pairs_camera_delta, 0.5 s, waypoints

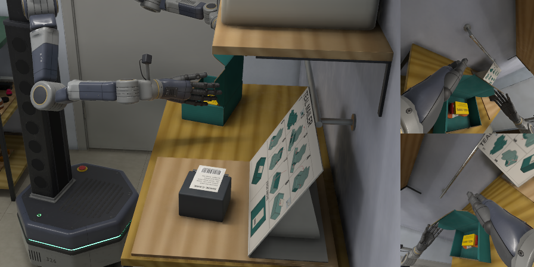R -28 -179 1854, 38 -39 84, 91 34 -25, 29, tips 56 104 74, 27 143 97, 4 153 102, -17 145 97, -40 123 85. L 95 -337 2123, -29 55 -78, -95 -28 16, 30, tips 56 -104 74, 27 -144 97, 5 -154 102, -18 -145 97, -40 -123 85. Base. Camera 985, 1 -86 -50

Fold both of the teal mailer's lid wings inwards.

R: position x=+2 y=+1 z=+0 rotation rx=+0.0 ry=+0.0 rz=+0.1 grip=-1 thumb thumb_x=+0 thumb_y=+0 thumb_z=+0 index index_x=+0 index_y=+0 index_z=+0 middle middle_x=+0 middle_y=+0 middle_z=-1 ring ring_x=+0 ring_y=+0 ring_z=+0 little little_x=+0 little_y=+0 little_z=+0 | L: position x=+2 y=+1 z=+0 thumb thumb_x=+0 thumb_y=+0 thumb_z=+0 index index_x=+0 index_y=+1 index_z=+0 middle middle_x=+0 middle_y=+0 middle_z=+0 ring ring_x=+0 ring_y=+0 ring_z=+0 little little_x=+0 little_y=+1 little_z=+1 | base forward=-3 left=+0 turn_left=+0.0
